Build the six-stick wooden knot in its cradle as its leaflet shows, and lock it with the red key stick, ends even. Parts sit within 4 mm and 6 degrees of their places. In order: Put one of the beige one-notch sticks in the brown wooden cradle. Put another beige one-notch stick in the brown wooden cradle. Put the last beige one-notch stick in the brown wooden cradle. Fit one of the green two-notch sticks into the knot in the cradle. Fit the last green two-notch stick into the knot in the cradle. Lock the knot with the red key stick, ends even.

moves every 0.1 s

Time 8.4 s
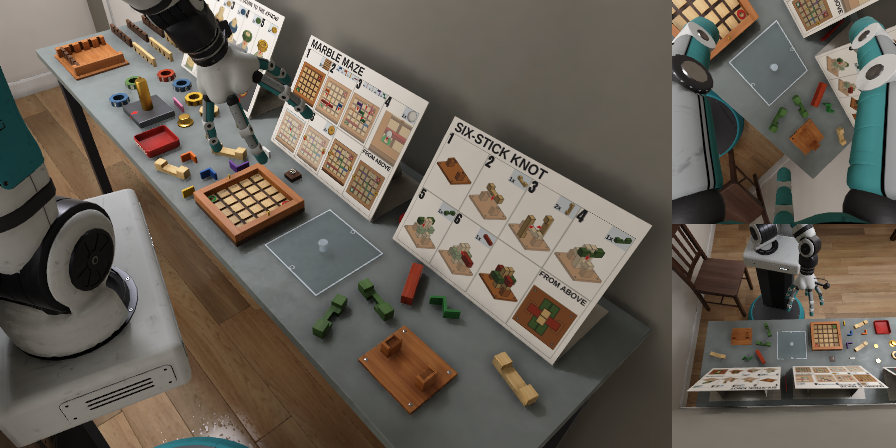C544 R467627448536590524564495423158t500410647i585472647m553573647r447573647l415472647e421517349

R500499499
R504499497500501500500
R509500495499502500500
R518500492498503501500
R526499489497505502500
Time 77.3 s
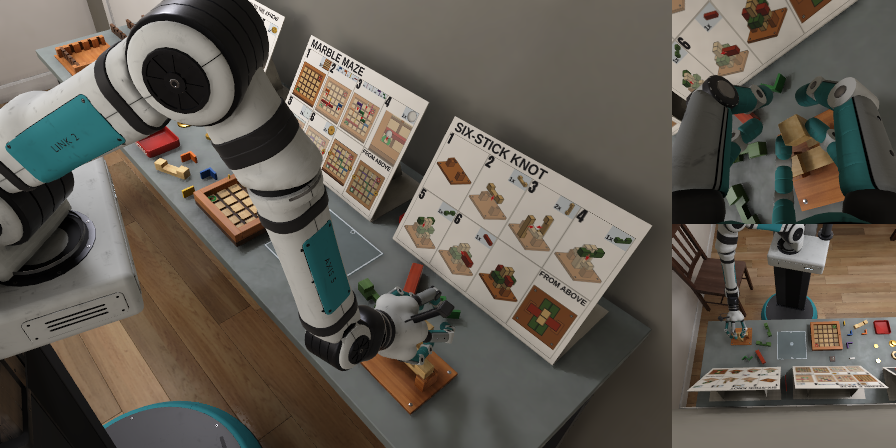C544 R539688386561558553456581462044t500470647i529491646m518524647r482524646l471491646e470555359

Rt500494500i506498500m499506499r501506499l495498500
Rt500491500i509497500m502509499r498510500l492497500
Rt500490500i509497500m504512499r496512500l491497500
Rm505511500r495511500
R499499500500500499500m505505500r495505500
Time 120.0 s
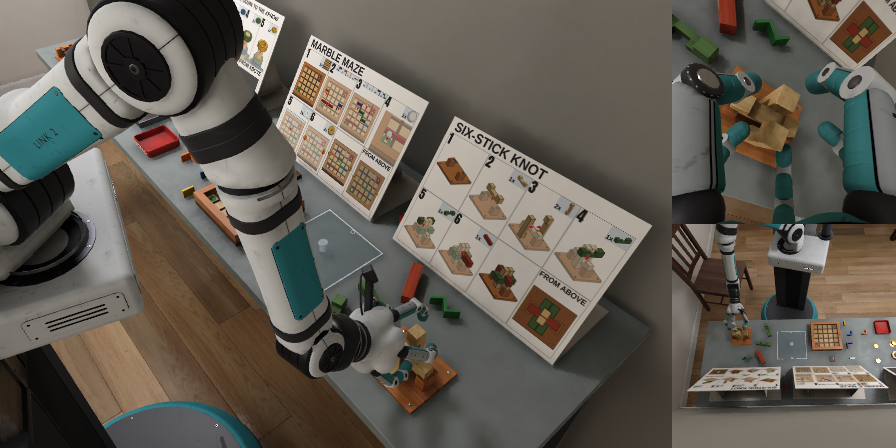C544 R529688377559565548544524413076t500454647i543486647m527537647r473537647l456486647e465550355

R489498492502503503500t500489500i511497500m506509500r494509500l490496500
R493499494504506507500t500489500i511496500m507509500r493510500l489496500
R497500498505508510500t500489500i512496500m507510500r493510500l489496500
R499501500505509512500t500489500i511496500m507510500r493510500l488496500
R501502501505510513500t500489500i511496500m507510500r493509500l488496500
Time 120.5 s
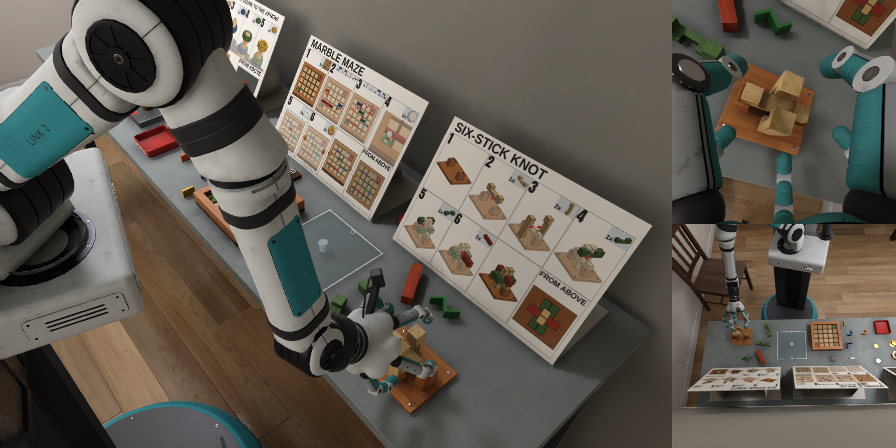C544 R526689375554570546527537411110t500437647i560480647m537551647r463551647l440480647e463548355

R502502501505512512500
R502503501504512512500
R501503502504512512500
R501503502504512512500
R503504502503511510500
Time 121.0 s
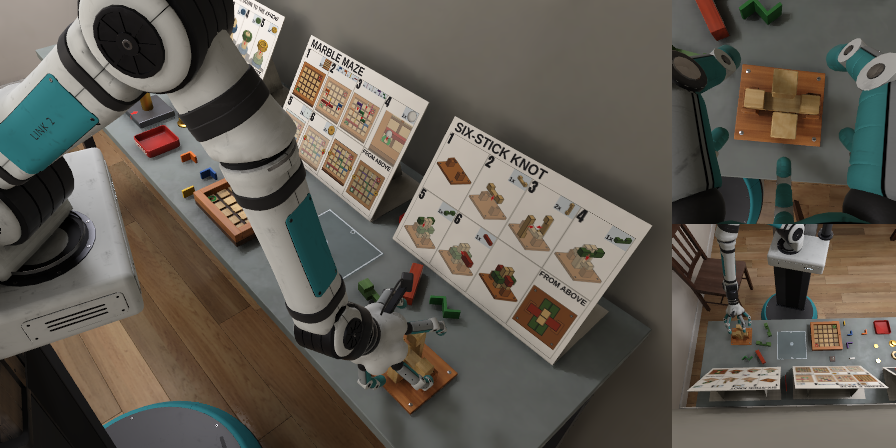C544 R528691376547579540496547412122t500431647i565478647m541556647r460556647l434478647e463547359

R505507504501509507500
R506511506501506504500
R507512507
R506510505
R504507503500500500500
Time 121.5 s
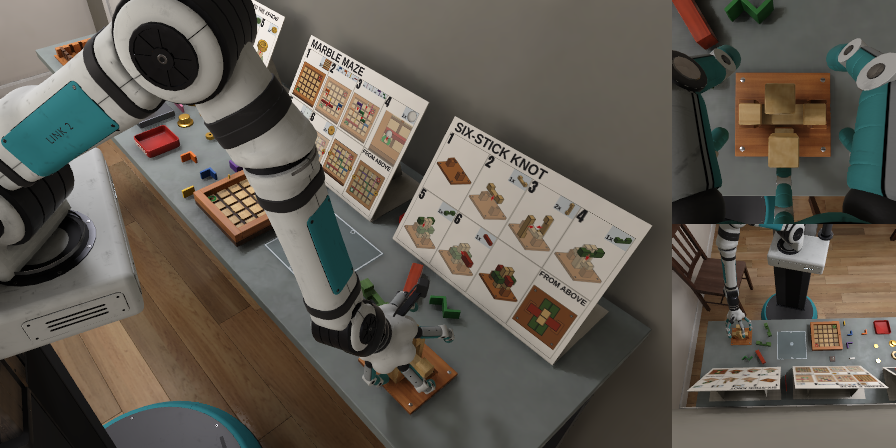C544 R532697379545581538487548413122t500431647i565478647m541556647r460556647l434478647e467551362

hold
hold
hold
R501499502
R503500504
R504500505
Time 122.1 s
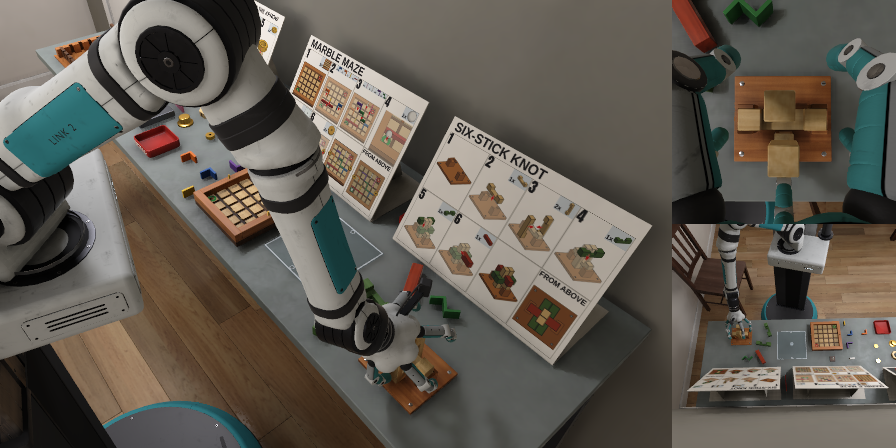C544 R533698380545581538487548413122t500431647i565478647m541556647r460556647l434478647e468552363

R505499505
R505499505
R504500505
R504500505
R504499505
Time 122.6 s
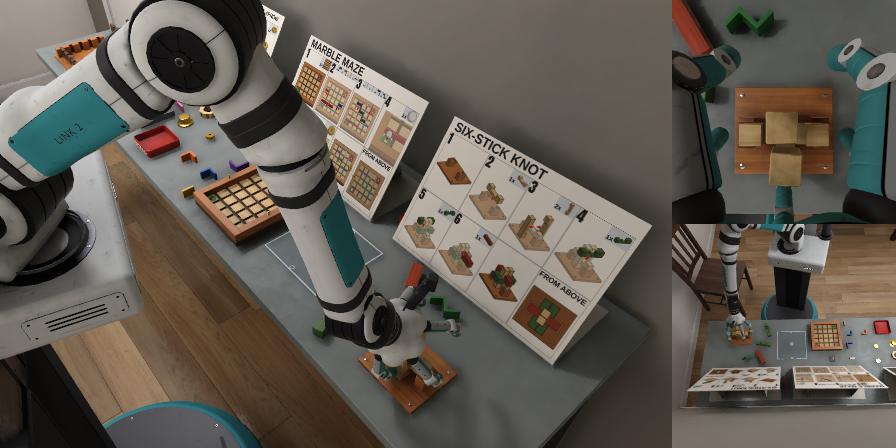C544 R536698383545581538487548413122t500431647i565478647m541556647r459556647l434478647e469553365

R503499504
R502500502
hold
R499499500
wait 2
R498499499
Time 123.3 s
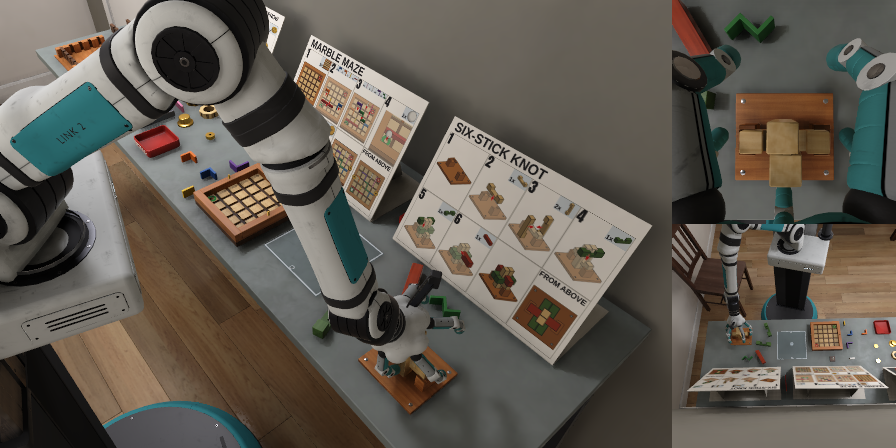C544 R537698384545581538487548413122t500431647i565478647m541556647r459556647l434478647e470553365

R496499498
R494499496
R494499495
R495499496
R496499497
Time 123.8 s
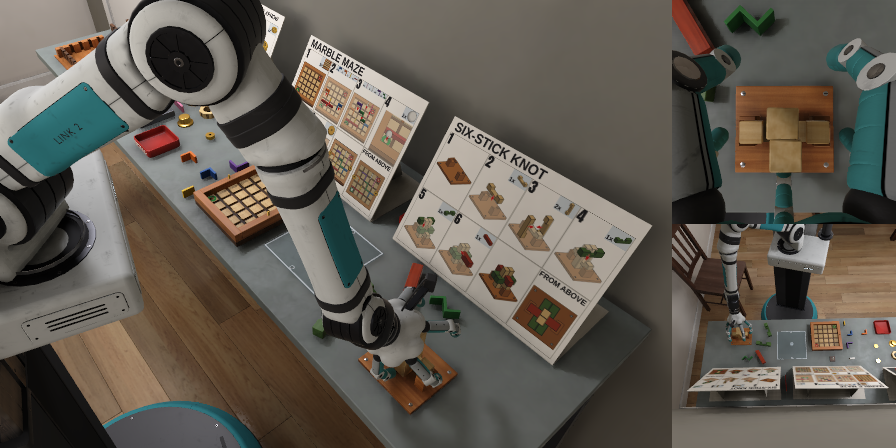C544 R535698382545581538487548413122t500431647i565478647m541556647r459556647l434478647e469553364

R497496499
R498492500
R499485500
R500478500
R500471500
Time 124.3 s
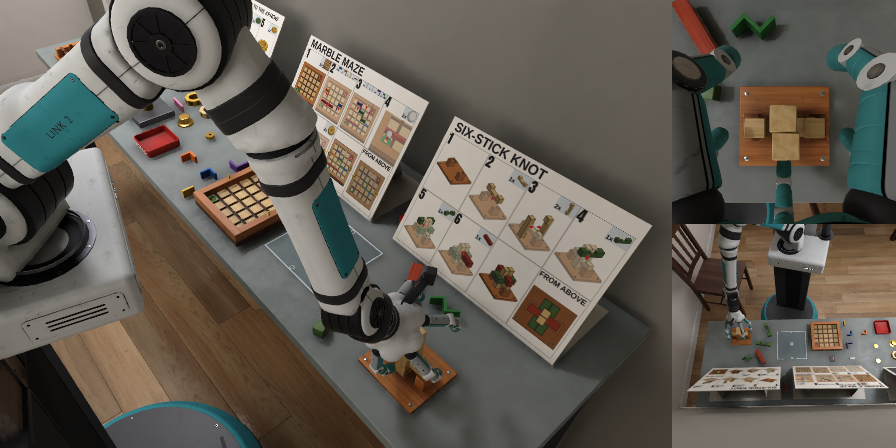C544 R534692382546581538487548413122t500431647i565478647m541556647r459556647l434478647e465548364

R499467500
R499465500
R499467500
R499476500
R499484499
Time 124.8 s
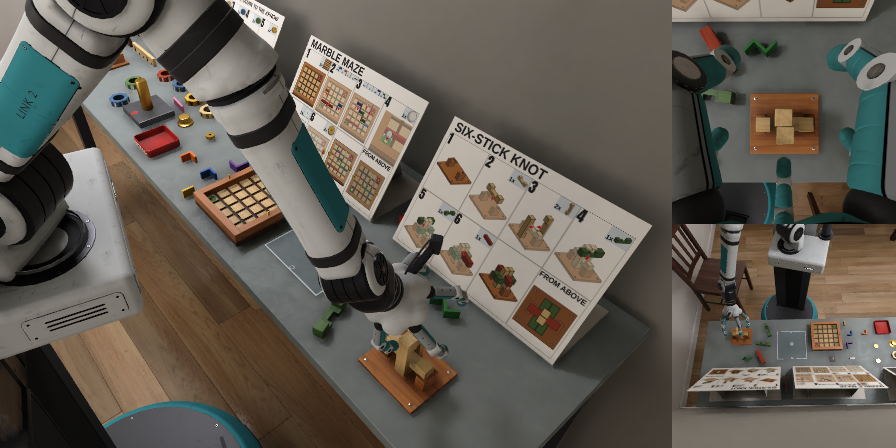C544 R534676382546581538487548413122t500431647i565478647m541556647r459556647l434478647e454537366

R499492499
hold
hold
R497499503500498499500t500505500m499499500
R494499507500495498500t500508500i497502500m497496500r503497500l504501500
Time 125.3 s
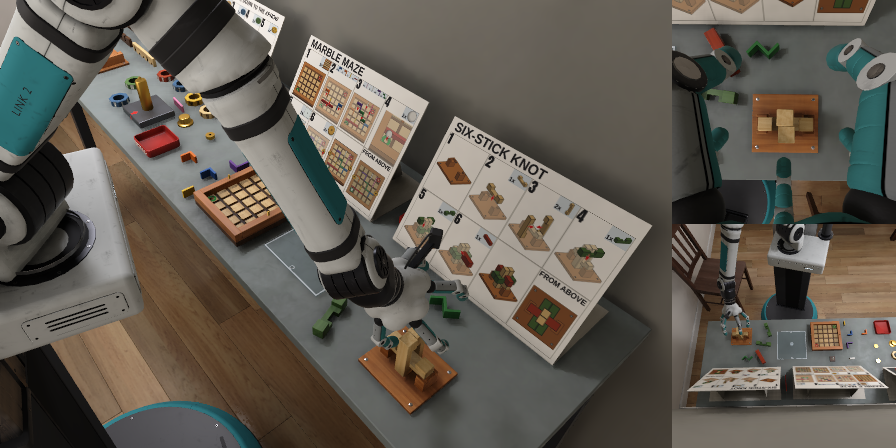C544 R533674383545580539490548413120t500433647i565478647m540556647r459556647l434478647e453536367

R490500513500492497500t500511500i494503500m495493500r505494500l507502500
R486500517499489495500t500509500i491503500m494492500r506491500l510503500
R483501522499485493500i490503500m494491500r506491500l510504500
R479502526500483491500t500503500i490503500m493491500r507491500l510504500
R477502527500483490500t500503500i490503500m493490500r507491500l511504500
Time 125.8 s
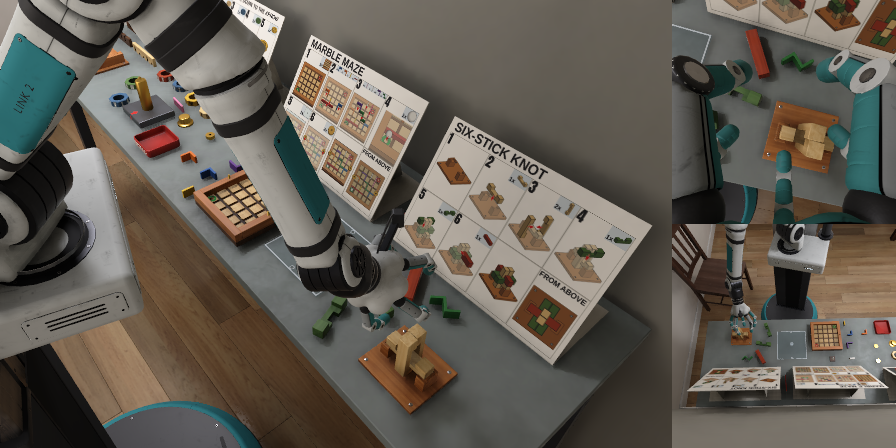C544 R525675395544575549518546413093t500444647i553483647m532544647r468544647l447483647e453536369

R476503527499482489500t500505500i489504500m493490500r507490500l511504500
R476505526499482489500t500508500i489504500m494491500r507490500l511504500
R476508525499483489500t500510500i495502500m497496500r503496500l505502500
R477511524499485489500t500511500i495502500m497496500r503496500l506501500
R478514522499485489500t500505500i496501500
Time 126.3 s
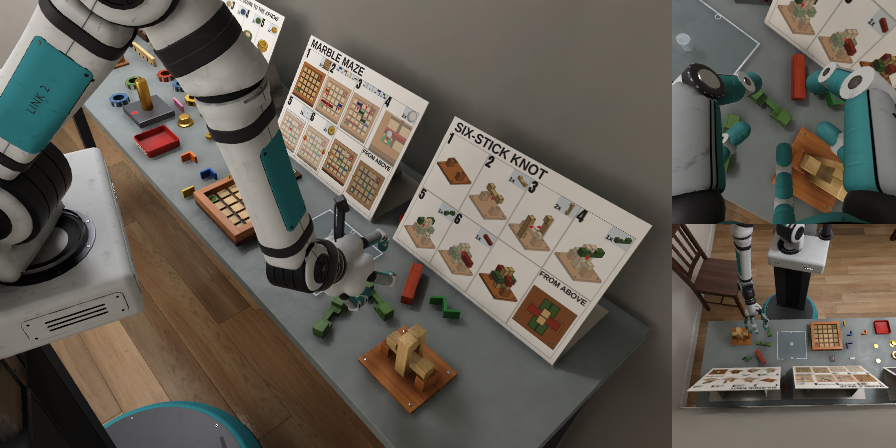C544 R513678408542569560550538422071t500455647i543486647m525535647r475535647l458487647e456538372

R479517520498486489500t500502499i495501499m498497499r503496499l505501499
R481519517498488490500t500501500i498500500m500499500r501499500l501501500
R484519514498490493500
R488517510498493495500m500501500
R492513506499495497500t500501500
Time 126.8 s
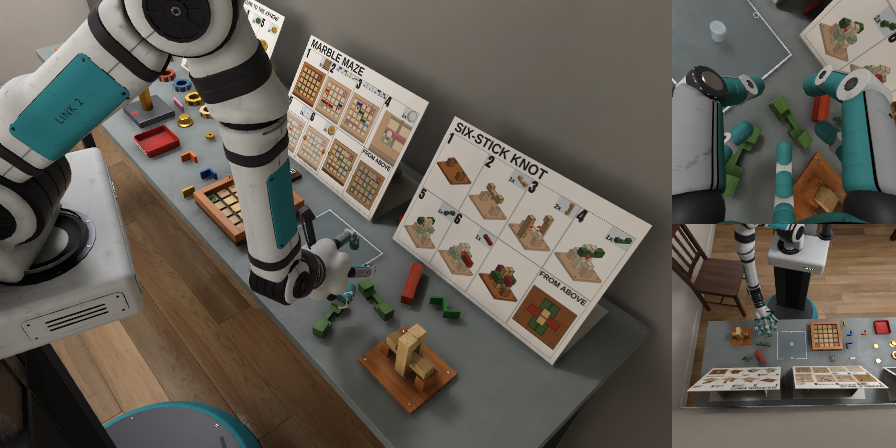C544 R504689417539565566571525434066t500459647i539487647m524533647r476533647l461488647e465547376

R495508504500497498500
R497504501
hold
R499499499
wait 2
R500504499
